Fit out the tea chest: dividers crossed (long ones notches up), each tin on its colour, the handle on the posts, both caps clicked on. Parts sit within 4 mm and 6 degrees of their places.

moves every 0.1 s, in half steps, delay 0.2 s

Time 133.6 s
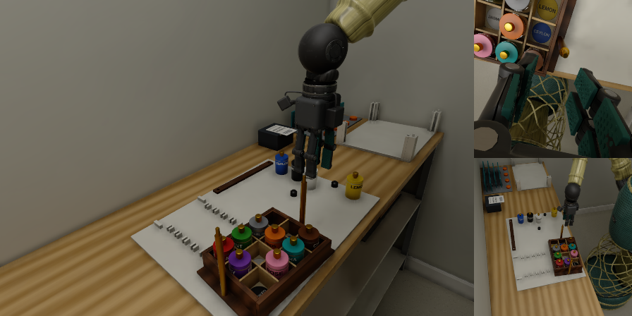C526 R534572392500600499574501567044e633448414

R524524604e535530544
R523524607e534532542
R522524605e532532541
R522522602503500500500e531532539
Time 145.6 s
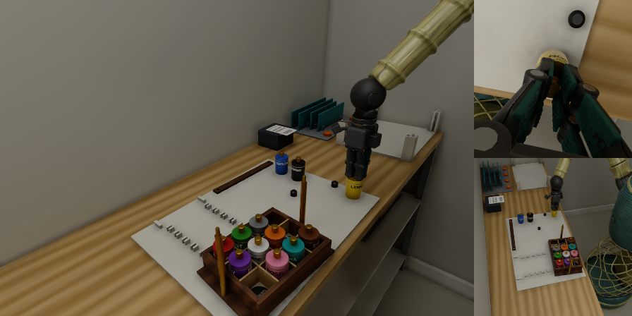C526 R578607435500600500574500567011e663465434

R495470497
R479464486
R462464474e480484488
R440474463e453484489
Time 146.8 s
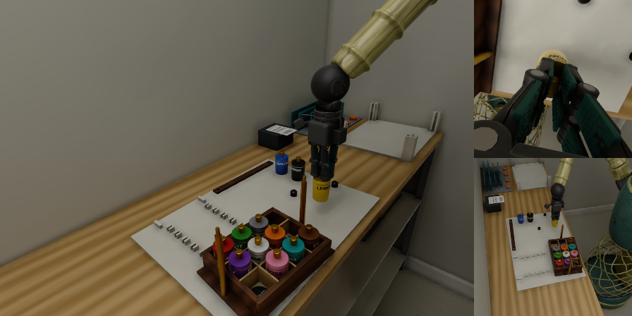C526 R542593414501600500574499567011e632457424

R412480444e426500474
R414480446e430500473
R419484449e433502474
R435488460e445504479
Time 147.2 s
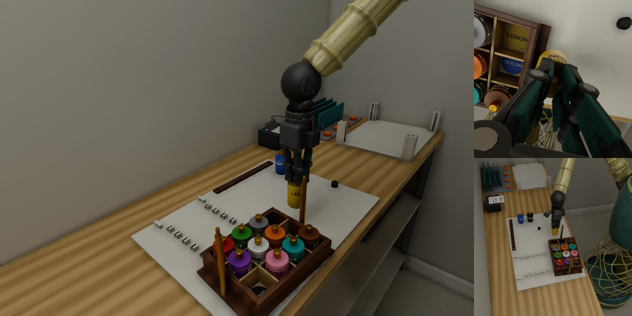C526 R523589402501600500574499567011e615456418

R451496470e459506484
R474510483e471508492
R487518493
R496514498
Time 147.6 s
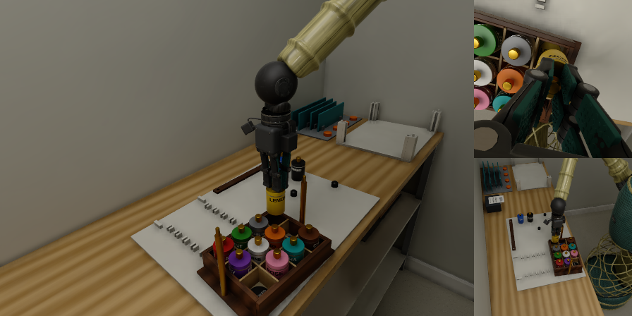C526 R513588395500600500574500567011e607457415

hold
hold
hold
hold
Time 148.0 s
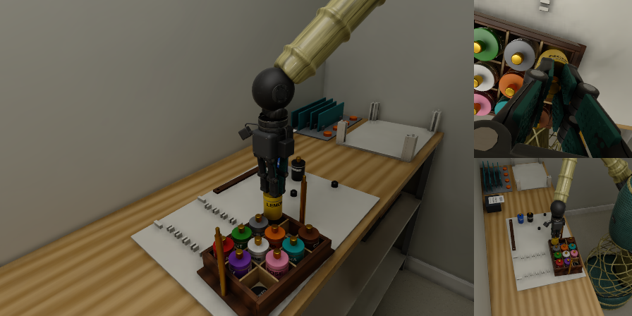C526 R512591395500600500574500567011e604458415

R500500500
R500500500
R501500502
hold
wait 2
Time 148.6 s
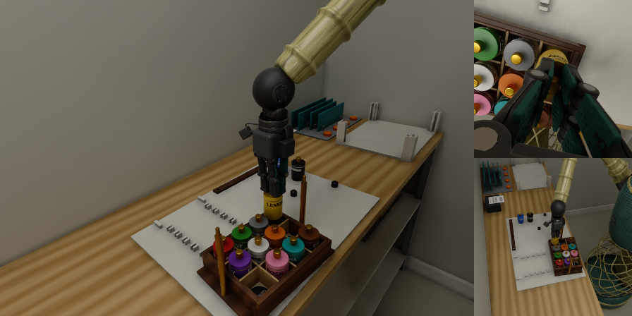C526 R512591395500600500574500567011e604458415

R500506497
R500516497
R502526499
R500534500
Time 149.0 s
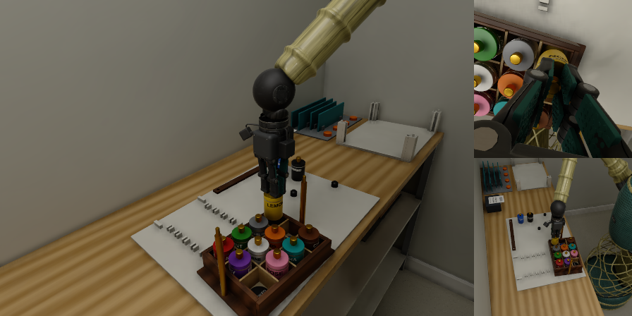C526 R512592395500600500574500567011e603458415

R500544500e477518506
R500548500e474520506
R500540500e477516503
R499526498
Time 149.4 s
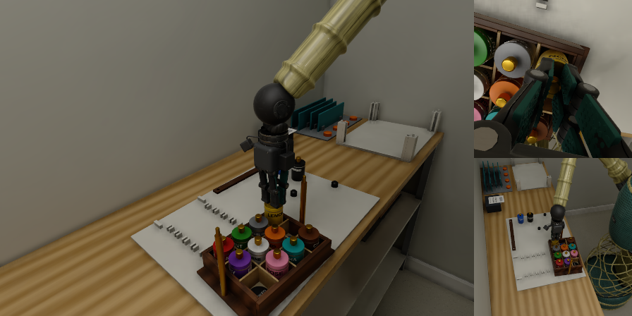C526 R512601395500600500574500567011e598462415

R499514498
R500504500
hold
hold
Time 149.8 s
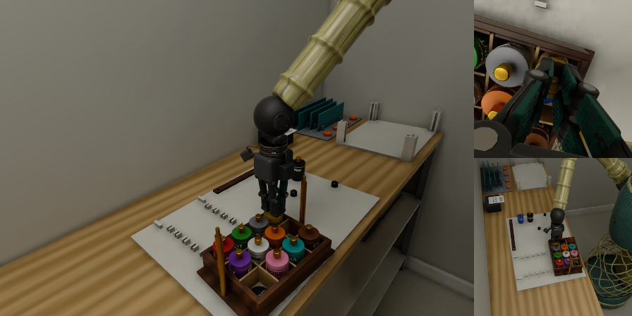C526 R512605395500600500574500567011e596463415

R501502502500500500517
hold
hold
hold
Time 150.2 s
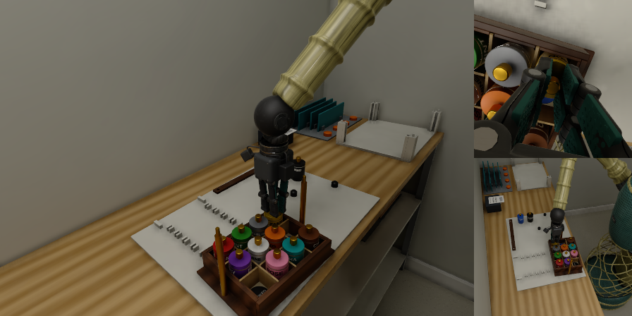C526 R512605395500600500574500567028e596463416

R499490498
R499476498
R502452503
R506426511e552476505
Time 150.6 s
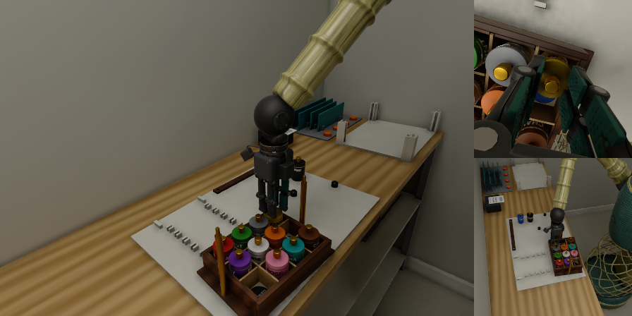C526 R512603395500600500574500567028e597462415

R514420530500500500516e565480515
R523436558e570488527
R531466580e564502536
R534494591e556514542
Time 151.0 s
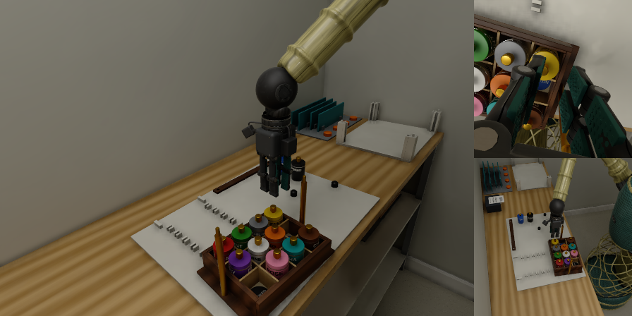C526 R515588402500600500574500567043e610458418

R537512595e550522544
R539516597e546524542
R540516599e547524540
R538516600e545526538
